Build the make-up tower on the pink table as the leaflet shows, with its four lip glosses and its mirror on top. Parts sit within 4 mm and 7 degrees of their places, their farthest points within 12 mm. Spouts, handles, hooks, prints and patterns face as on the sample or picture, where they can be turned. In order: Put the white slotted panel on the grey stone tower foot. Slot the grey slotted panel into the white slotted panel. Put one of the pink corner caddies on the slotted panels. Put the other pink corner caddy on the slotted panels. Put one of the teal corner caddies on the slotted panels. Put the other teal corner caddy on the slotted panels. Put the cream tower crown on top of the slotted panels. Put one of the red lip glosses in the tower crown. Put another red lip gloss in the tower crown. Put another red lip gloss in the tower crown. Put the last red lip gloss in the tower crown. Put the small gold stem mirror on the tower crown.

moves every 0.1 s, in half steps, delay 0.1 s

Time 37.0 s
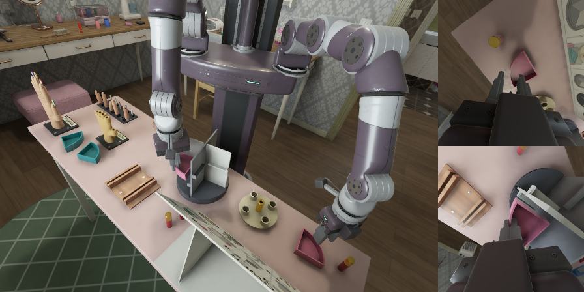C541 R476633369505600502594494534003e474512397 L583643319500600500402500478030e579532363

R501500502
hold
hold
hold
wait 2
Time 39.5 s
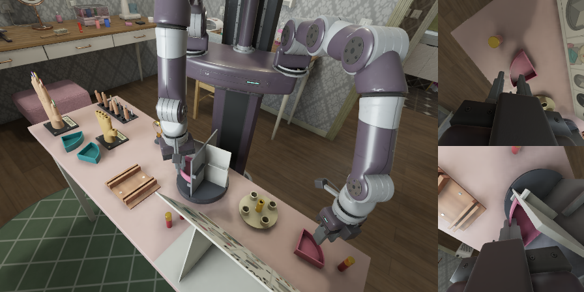C541 R479637370506600502594494535003e476514396 L583643319500600500402500478030e579532363

R501486502
R501494502
hold
R499498502
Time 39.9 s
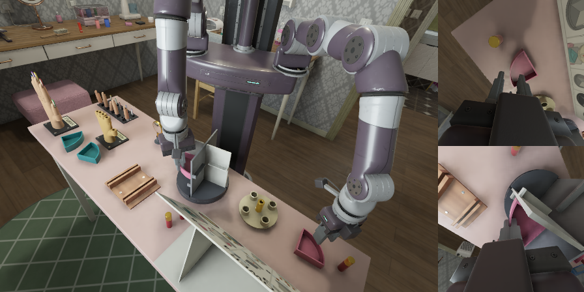C541 R479633370506600502594494535003e476512397 L583643319500600500402500478030e579532363

hold
hold
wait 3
R499510502
R501522504
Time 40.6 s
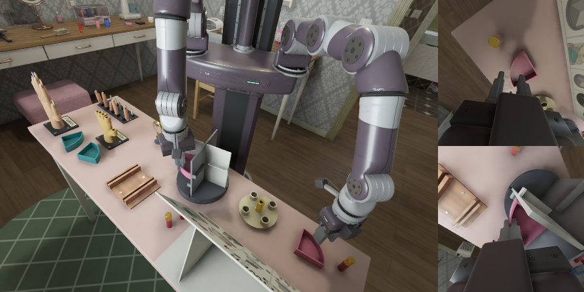C541 R479634370506600502594494535003e476512397 L583643319500600500402500478030e579532363

R501520502
R498512501498500501500
R499510502
R499510502
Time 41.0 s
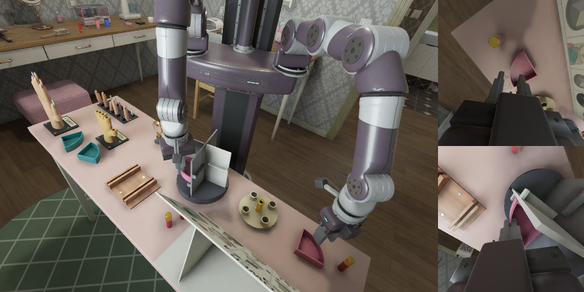C541 R479638370506600502594494535003e476515395 L583643319500600500402500478030e579532363

R499510502
R499512502
hold
hold
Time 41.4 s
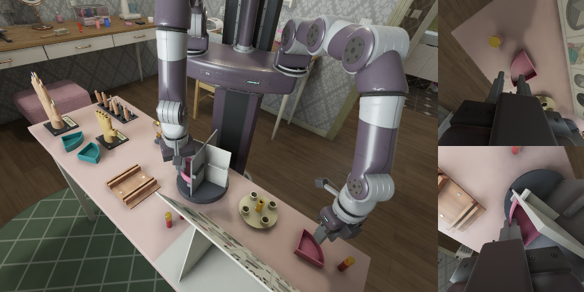C541 R479639371506600504594493535003e476516395 L583643320500600500402500478030e579532363

hold
R501508502
R501504502
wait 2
R499504503
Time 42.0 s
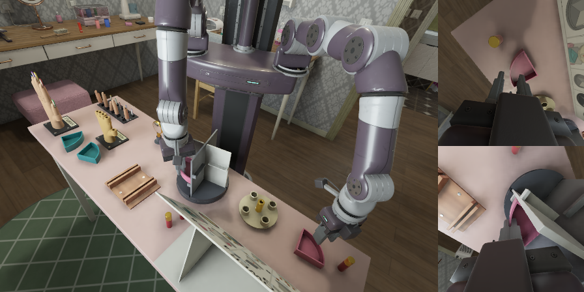C541 R479639371506600503594494535003e477516395 L583643319500600500402500478030e579532363

hold
hold
R501500502
R501496502
R502496501
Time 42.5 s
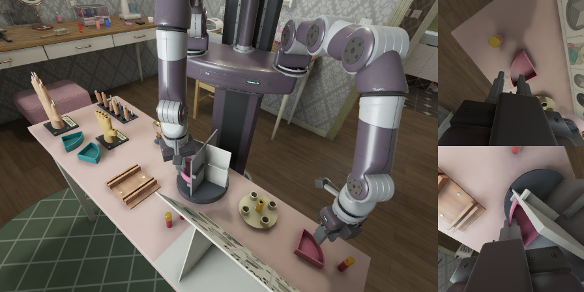C541 R480639371506600503594494535003e477516395 L583643319500600500402500478030e579532363

R502498499
R500502500
R500504500
R501506502
